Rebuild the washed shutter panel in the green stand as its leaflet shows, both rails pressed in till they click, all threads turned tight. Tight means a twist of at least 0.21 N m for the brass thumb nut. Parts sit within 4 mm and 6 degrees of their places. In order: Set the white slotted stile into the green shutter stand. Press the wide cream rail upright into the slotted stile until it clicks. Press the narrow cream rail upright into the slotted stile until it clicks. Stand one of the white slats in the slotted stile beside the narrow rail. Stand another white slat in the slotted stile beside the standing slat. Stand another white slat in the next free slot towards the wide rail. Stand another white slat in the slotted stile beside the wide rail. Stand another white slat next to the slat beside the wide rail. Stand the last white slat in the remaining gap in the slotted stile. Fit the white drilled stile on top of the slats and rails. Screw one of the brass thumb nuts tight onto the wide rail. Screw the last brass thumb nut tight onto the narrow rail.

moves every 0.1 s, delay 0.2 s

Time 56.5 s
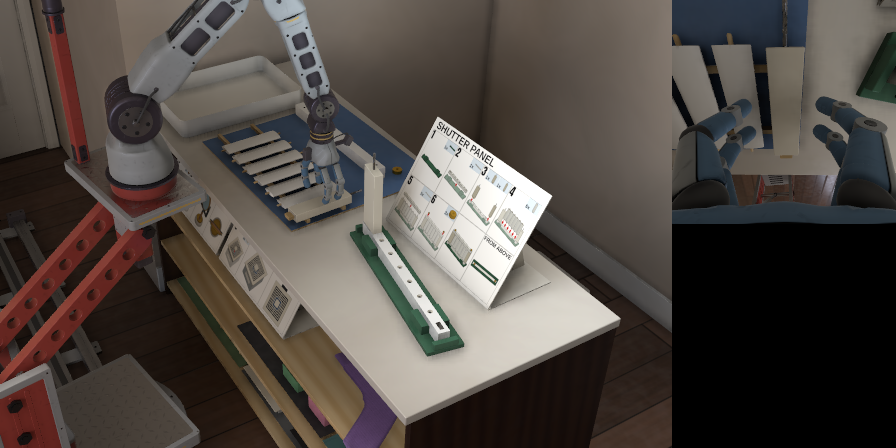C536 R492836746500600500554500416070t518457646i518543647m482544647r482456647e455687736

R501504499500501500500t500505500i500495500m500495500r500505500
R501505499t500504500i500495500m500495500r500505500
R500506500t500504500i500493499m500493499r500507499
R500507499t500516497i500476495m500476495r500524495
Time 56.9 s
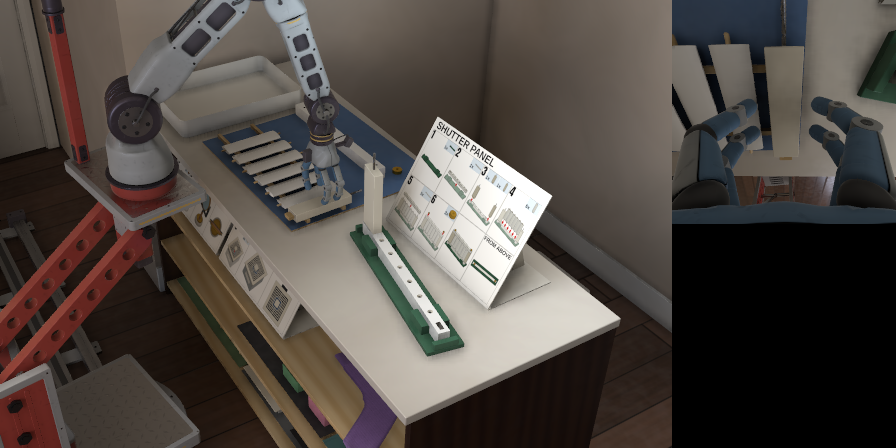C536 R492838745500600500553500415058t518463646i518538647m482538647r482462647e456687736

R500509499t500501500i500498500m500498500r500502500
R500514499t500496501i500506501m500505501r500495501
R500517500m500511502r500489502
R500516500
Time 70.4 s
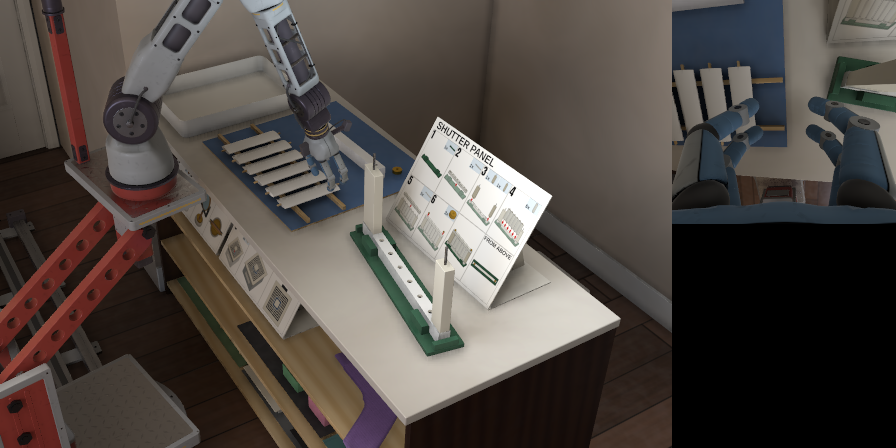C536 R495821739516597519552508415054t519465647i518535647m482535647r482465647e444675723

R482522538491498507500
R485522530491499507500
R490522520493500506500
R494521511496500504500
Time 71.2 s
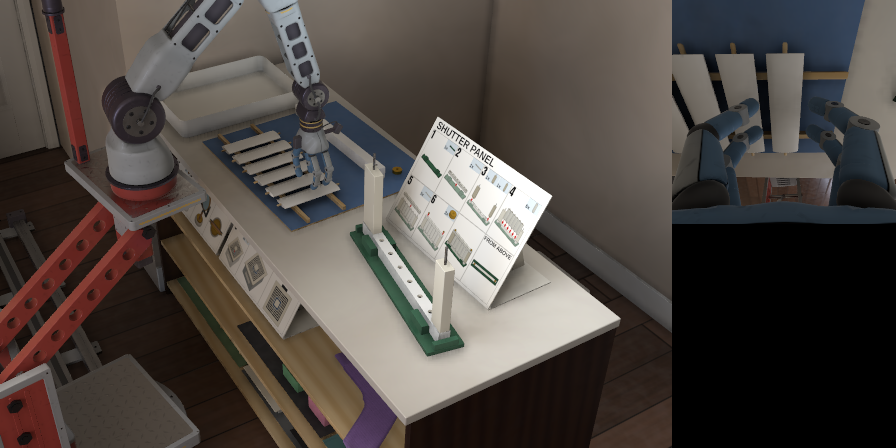C536 R485837761500600500555500416054t519465647i518535647m482535647r482465647e452687747

hold
hold
hold
hold
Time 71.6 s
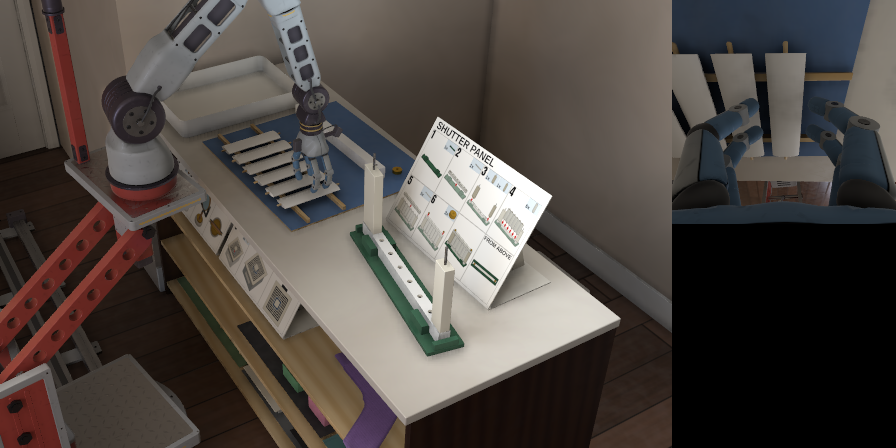C536 R485839761500600500555500416054t519465647i518535647m482535647r482465647e453688748

R500504499
R501510499500501500500
R501518499
R500522499500502500500
R500519499
R500511500
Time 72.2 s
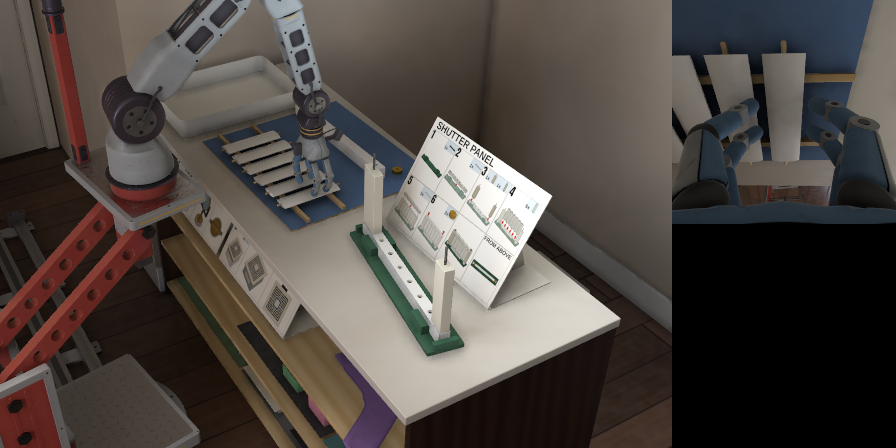C536 R485843761500600500554500416054t519465647i518535647m482535647r482465647e456691749

R501504500
hold
hold
hold
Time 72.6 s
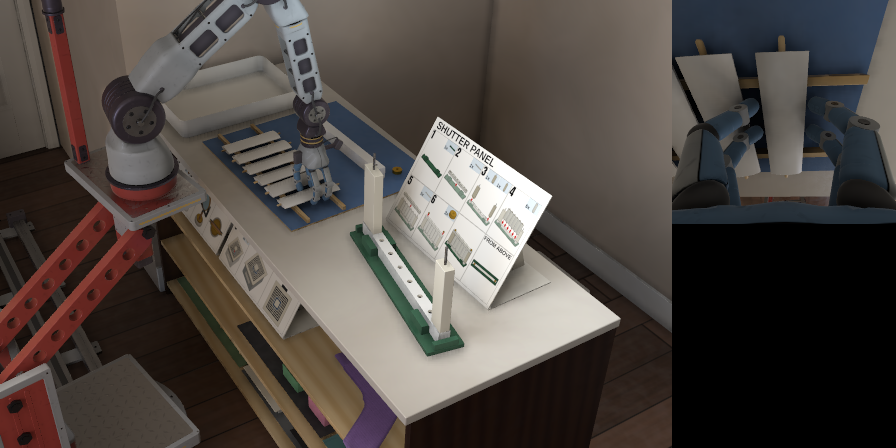C536 R485848761500600500553500415054t519465647i518535647m482535647r482465647e459695750

hold
hold
Rt500502500i500498500m500498500r500502500
Rt500505500i500495500m500495500r500505500
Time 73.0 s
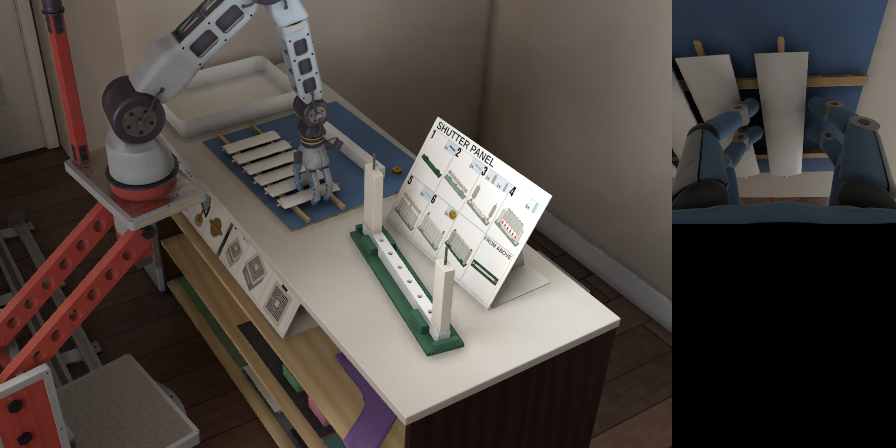C536 R485848761500600500553500415054t519465647i518535647m482535647r482465647e459695750

Rt500505500i500495500m500495500r500505500
Rt500501500i500499500m500498500r500502500
Rt500504499i500494499m500493499r500507499
Rt500508498i500489497m500488497r500511497
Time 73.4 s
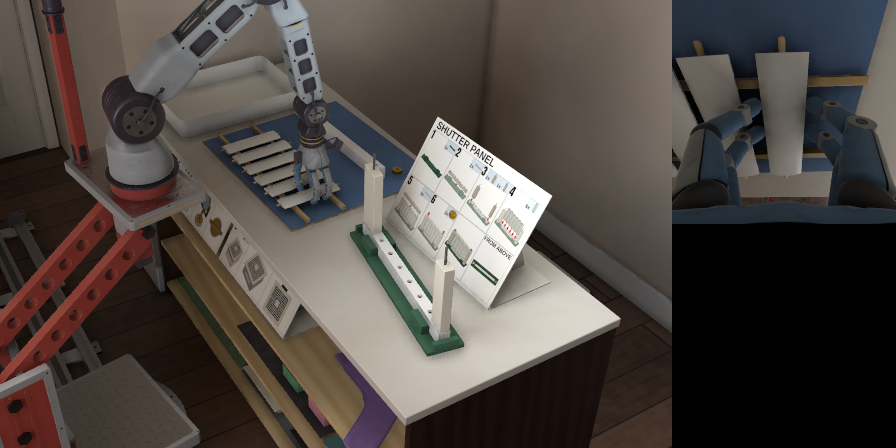C536 R485848761500600500553500415047t519469647i518532647m482531647r482469647e459695750

Rm500489497
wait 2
R500499500
R500497500
R500493500
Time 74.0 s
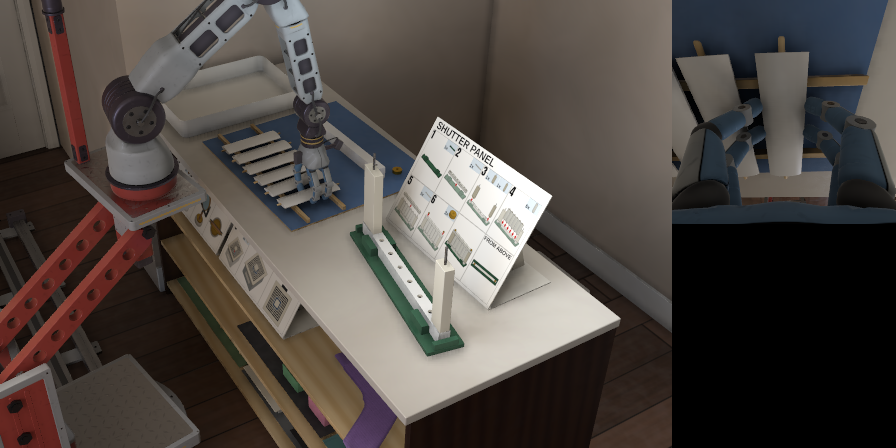C536 R485848761500600500553500415044t519470646i518530646m482530646r482470646e459695750

R500489499
R501484497501501498500
R502482495502501497500
R503480491503503494500
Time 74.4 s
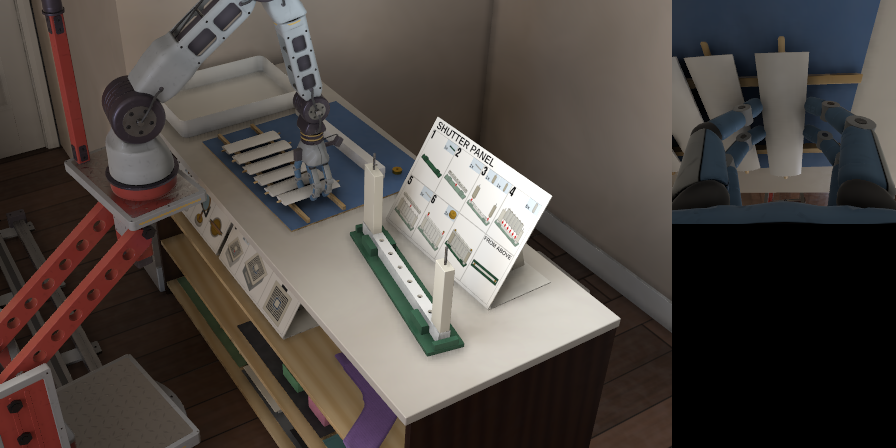C536 R485845760501600500553500415044t519470646i518530646m482530646r482470646e458693749

R504481488504504492500
R504483484504505490500
R506485482504506488500
R507486480503508486500
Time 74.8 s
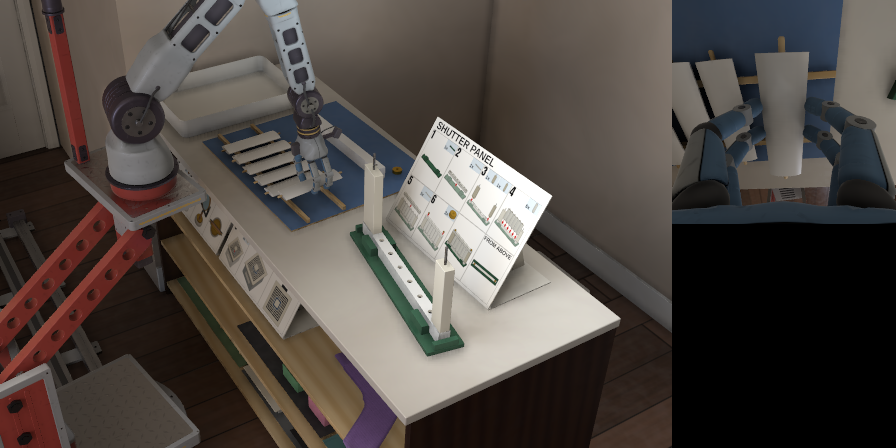C536 R487837757510599504549499413044t519470646i518530646m482530646r482470646e453686744

R508485477501509484500
R508486476499510482500
R508487476497511482500
R508488479496511483500
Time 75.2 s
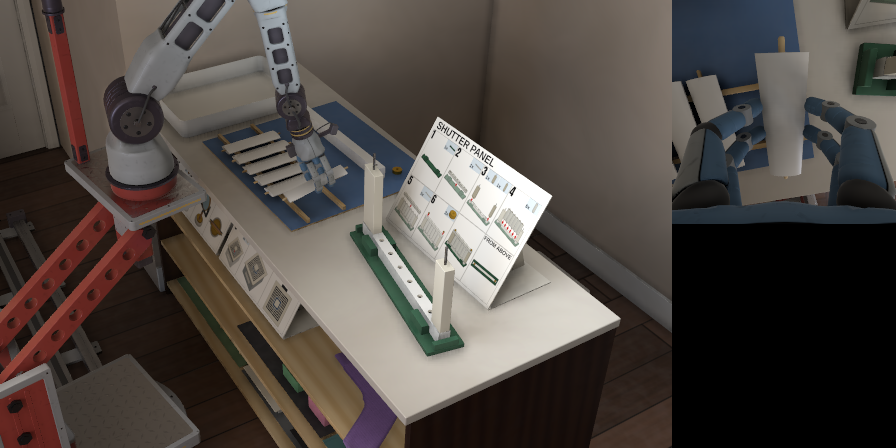C536 R490831748530595505538493408044t519470646i518530646m482530646r482470646e448681738

R509489480494511484500
R509489483494512484500
R511489485494512484500
R511489487494512484500
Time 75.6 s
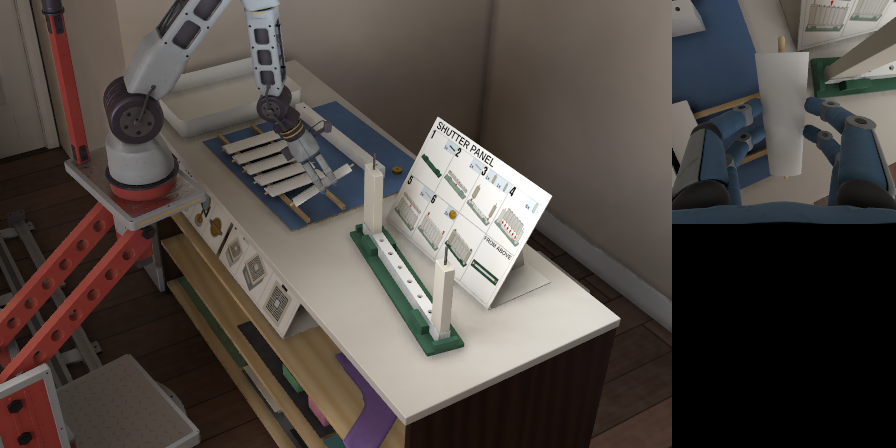C536 R494826739551586494521481404044t519470646i518530646m482530646r482470646e446679738

R512490488494512484500
R510491489495512483500
R508491489496512483500
R506490489497512483500
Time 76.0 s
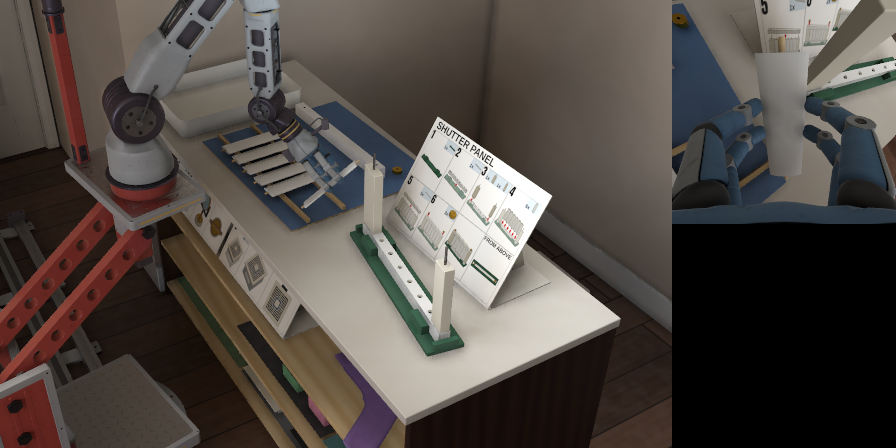C536 R499821734566572478499471404044t519470646i518530646m482530646r482470646e448682743

R506488487497512483500
R506488482498512483500
R506487475499512483500
R505488464499513484500
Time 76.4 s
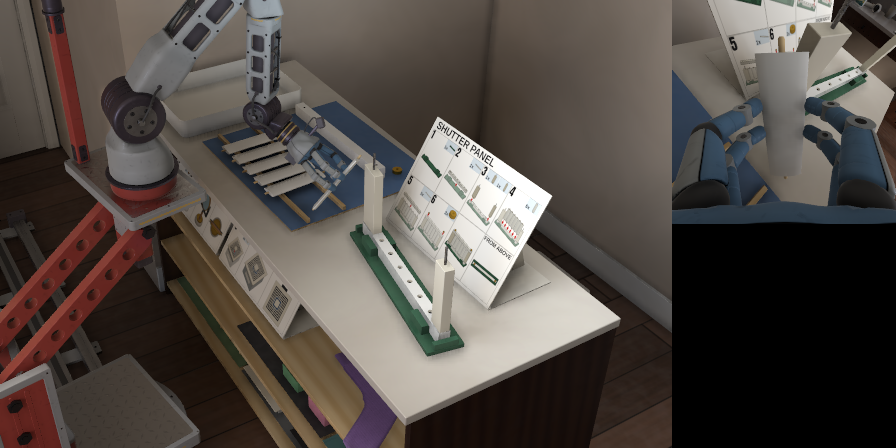C536 R502816728576554463476470408044t519470646i518530646m482530646r482470646e451687750

R505490456499513485500
R509497450499508488500
R514503447500502490500
R519506448501496492500
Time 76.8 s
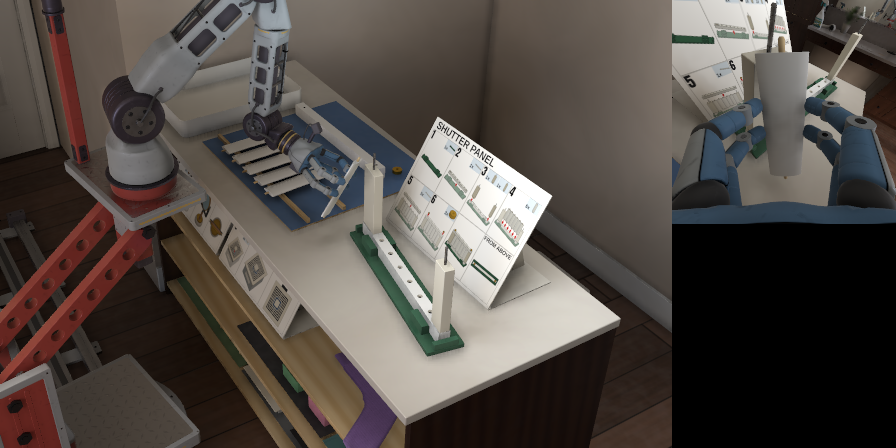C536 R504811713578537450455477414044t519470646i518530646m482530646r482470646e458693747

R521506451502493493500
R524503452502491492500
R527501450503491491500
R528499448503492490500
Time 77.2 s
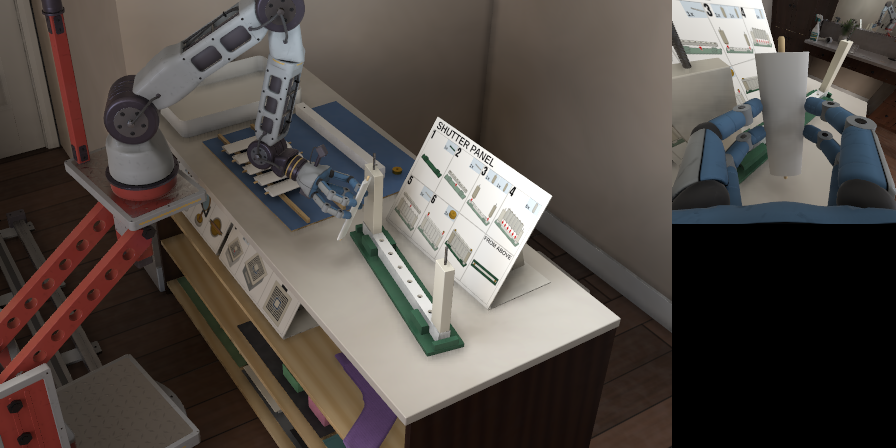C536 R512813692584529454458483411044t519470646i518530646m482530646r482470646e470700725

R526499446502494490500
R524499446502496490500
R523499445502497490500
R523499445501498490500
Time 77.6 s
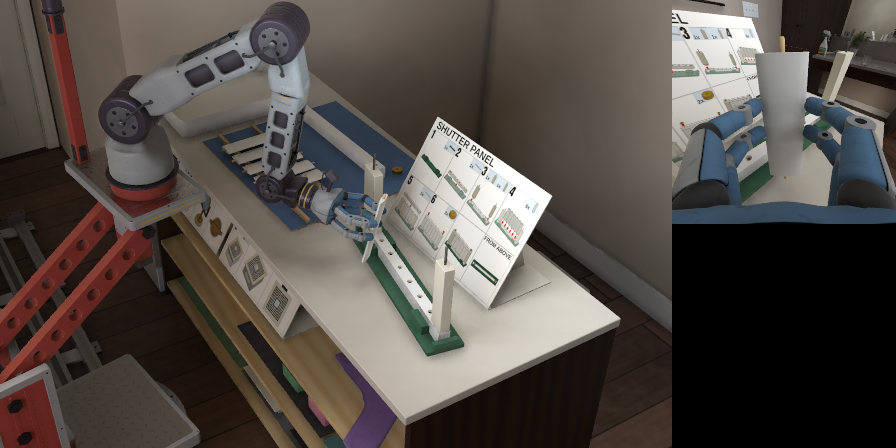C536 R523813671591518463464491407044t519470646i518530646m482530646r482470646e471706696

R523499446500499491500
R523499451500500492500
R523500456501500493500
R524501466501500495500
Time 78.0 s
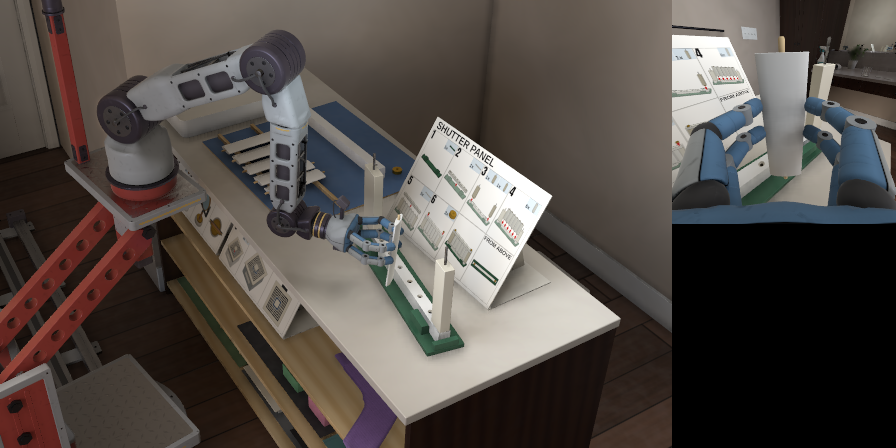C536 R533812650594506466466497406044t519470646i518530646m482530646r482470646e468713676

R525501476500501497500
R523501486
R519502491
R513501495
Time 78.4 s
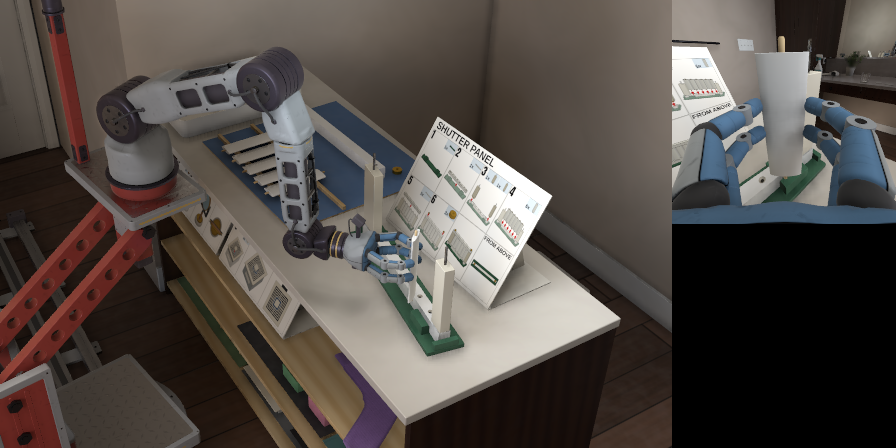C536 R542812637594500465465500406044t519470646i518530646m482530646r482470646e467718668

R508501498
R503500499
hold
hold
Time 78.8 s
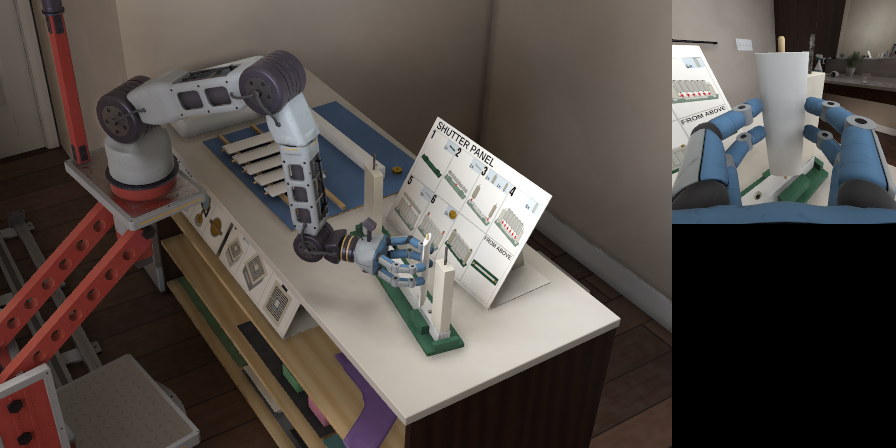C536 R547812635594500465465500406044t519470646i518530646m482530646r482470646e468720669

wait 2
R503501499
R506503498500499499500
R510505497
R510507496
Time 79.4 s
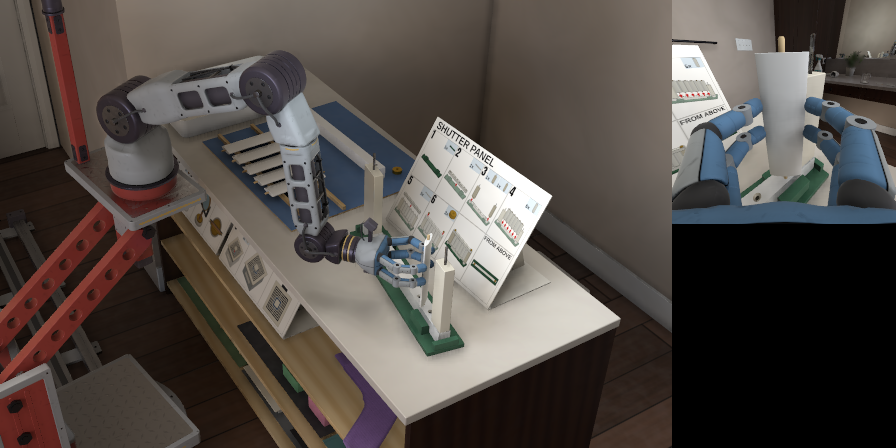C536 R548813635594500465465500406044t519470646i518530646m482530646r482470646e468721669

R508507498500499500500
R503508499
R500509500
R500511500
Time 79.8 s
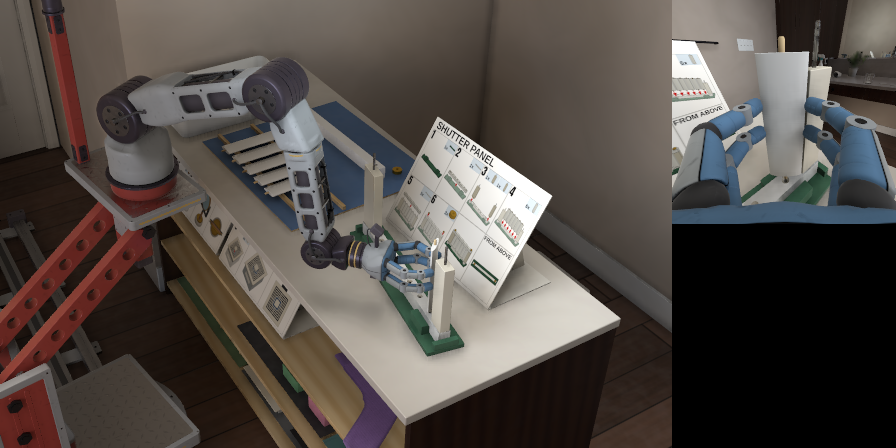C536 R551815634594499466466500406044t519470646i518530646m482530646r482470646e470724668

R500509500
R500506500
R500503500
hold
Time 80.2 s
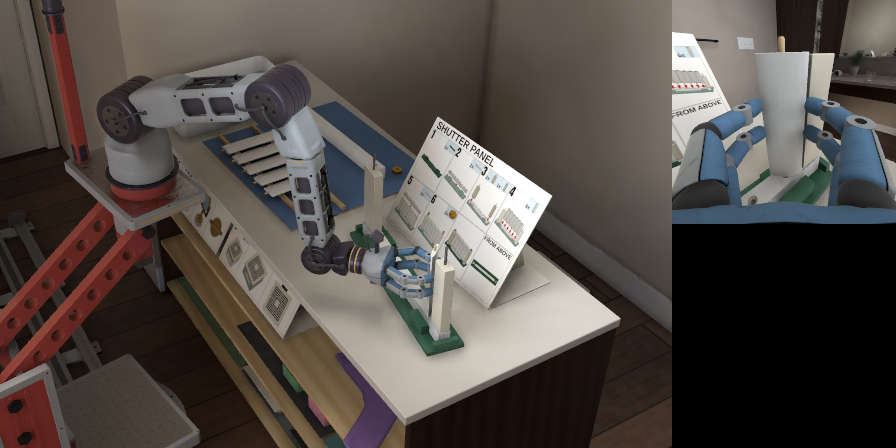C536 R551819634594499466466500406044t519470646i518530646m482530646r482470646e471728667

hold
Rt500505499i500494499m500493499r500508499
Rt500502500i500498500m500498500r500503500
Rt500499500i500501500m500501500r500499500
hold
Rt500499500r500499500
Rt500499500i500501500m500501500r500499500
Rt500497500i500503500m500503500r500497500
hold
Ri500502500
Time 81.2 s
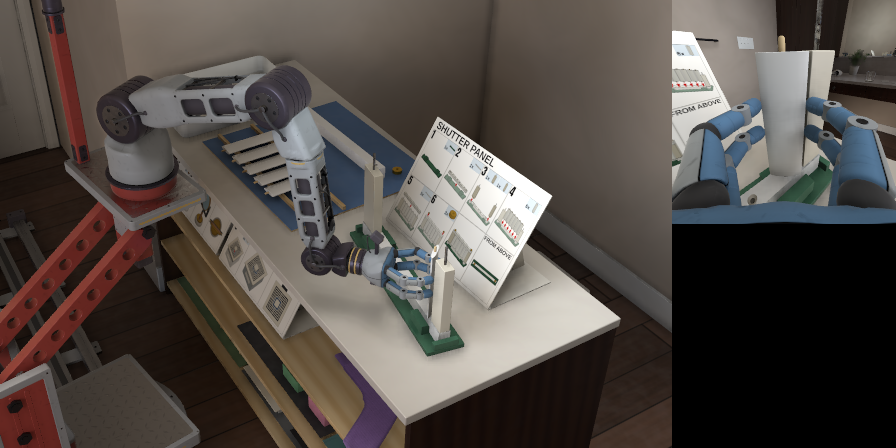C536 R551819634594499466466500406048t519468647i518532646m482532647r482468647e471728667

hold
hold
R499500500
R498500501
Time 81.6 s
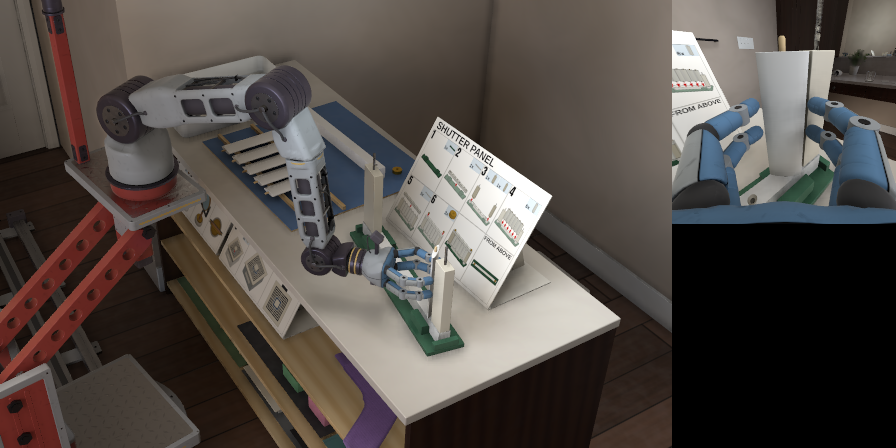C536 R551819634594499466466500406053t519465647i518534646m482534647r482465647e471728667

R495500502
R490499503
R482498504
R474497505
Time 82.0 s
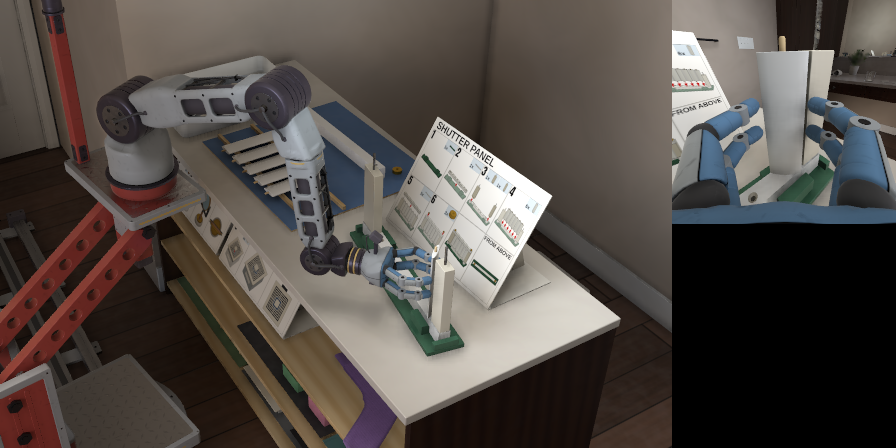C536 R550819634594500466466500406053t519465647i518534646m482535647r482465647e471728667

R466497506500500501500
R460496509500500503500
R462496521500498507500
R469496535500496510500
